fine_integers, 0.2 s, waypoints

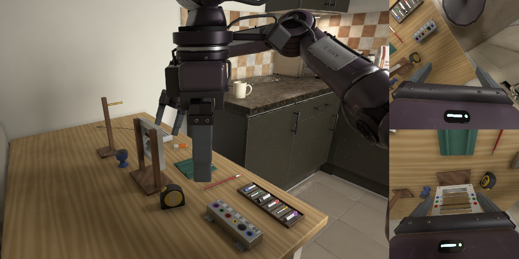R 573 -526 988, 29 24 -93, -63 78 0, 110. L 436 -84 1129, 0 0 -100, 0 100 0, 110. Camera 431 204 1275, 5 -92 -38, -100 -5 -2
57335,-52570,98768,-9197,26166,1803,11000,43639,-8388,112877,-33,-31397,-31,11000

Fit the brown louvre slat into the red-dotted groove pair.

54982,-54419,99947,-9208,26180,1810,11000,43606,-8393,112888,-30,-31411,-13,11000
